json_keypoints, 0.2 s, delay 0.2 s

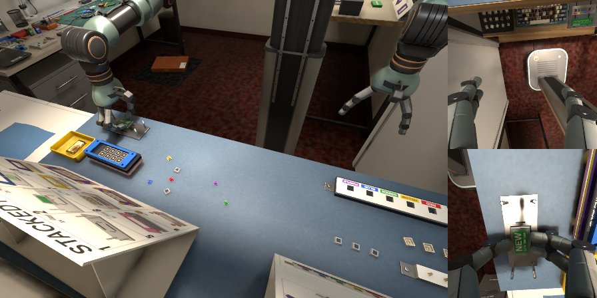R 392 -412 25, 0 0 -100, 100 -2 0, 24, tips 0 -23 130, 12 18 131, -12 18 131. L 173 263 62, -1 -1 -100, -13 -99 1, 126, tips 0 75 145, 12 -74 147, -12 -74 147. Base. Camera 749 74 471, -61 -27 -75, -37 93 -3
{"right": {"points": [392.3, -412.9, 145.5, 370.5, -412.1, 25.5, 414.0, -412.8, 25.5], "thumb": [0.0, -22.8, 129.5], "index": [11.5, 17.9, 130.8], "middle": [-11.5, 17.9, 130.8]}, "left": {"points": [173.8, 263.6, 182.2, 163.3, 190.4, 62.8, 182.5, 335.2, 61.7], "thumb": [0.0, 75.1, 145.4], "index": [11.5, -74.1, 146.5], "middle": [-11.5, -74.1, 146.5]}, "base": [0.0, 0.0, 0.000]}

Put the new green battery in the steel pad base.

{"right": {"points": [392.6, -413.5, 141.2, 378.2, -412.9, 21.2, 407.1, -413.4, 21.2], "thumb": [0.0, -18.3, 127.2], "index": [11.5, 14.2, 129.1], "middle": [-11.5, 14.8, 129.4]}, "left": {"points": [173.7, 263.4, 182.3, 163.2, 190.2, 62.9, 182.4, 335.0, 61.7]}, "base": [0.0, 0.1, 0.000]}
